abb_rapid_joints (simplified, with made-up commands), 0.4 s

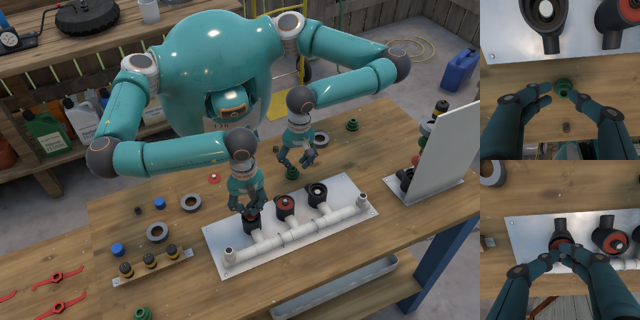R joints 101 50 -66 100 92 -95 -18, 485 -90 943, 1 0 -100, 0 100 0, 0, tips 0 -8 145, 12 6 146, -12 8 147. L joints 94 57 -64 126 -90 93 -8, 375 105 911, -1 -1 -100, -12 -99 2, 24, tips 0 21 145, 12 -20 146, -12 -20 147. Torso joints 432. Base. Camera 1012 -249 1725, -65 19 -73, 37 93 -9
T_ROB_R: MoveAbsJ [101.3,50.5,-66.2,100.5,92.1,-94.8,-17.8], v10, fine, tool0;
T_ROB_R: g_MoveTo 0.0;
T_ROB_R: Set_thumb [0.0,-8.5,145.1];
T_ROB_R: Set_index [11.5,6.1,146.0];
T_ROB_R: Set_middle [-11.5,8.1,146.8];
T_ROB_L: MoveAbsJ [93.6,56.8,-64.0,125.8,-89.5,92.8,-7.7], v10, fine, tool0;
T_ROB_L: g_MoveTo 24.0;
T_ROB_L: Set_thumb [0.0,21.1,145.4];
T_ROB_L: Set_index [11.5,-19.9,146.3];
T_ROB_L: Set_middle [-11.5,-20.0,146.8];
Set_torso [432.3];
Set_base [0.0,0.0,0.0];

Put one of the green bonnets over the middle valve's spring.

T_ROB_R: MoveAbsJ [99.7,50.8,-66.5,101.6,90.4,-93.0,-17.5], v40, fine, tool0;
T_ROB_R: g_MoveTo 0.2;
T_ROB_R: Set_thumb [0.0,0.2,141.3];
T_ROB_R: Set_index [11.5,0.7,143.9];
T_ROB_R: Set_middle [-11.5,0.0,143.7];
T_ROB_L: MoveAbsJ [92.6,55.1,-65.2,127.3,-91.7,92.2,-5.0], v50, fine, tool0;
T_ROB_L: g_MoveTo 37.3;
T_ROB_L: Set_thumb [0.0,27.1,145.4];
T_ROB_L: Set_index [11.5,-26.9,146.3];
T_ROB_L: Set_middle [-11.5,-26.0,146.8];
Set_base [0.0,0.1,0.0];
